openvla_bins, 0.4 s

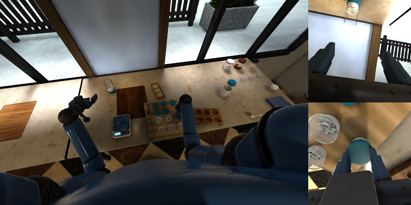R 201 104 905, 0 54 84, 57 -69 44, 40. L -422 -30 709, -15 -42 90, -98 16 -10, 94. Base. Head -10 57. Camera 894, 0 -54 -84

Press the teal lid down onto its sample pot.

128 134 138 128 128 128 109 128 128 128 128 128 128 255 128 128 128 128 128
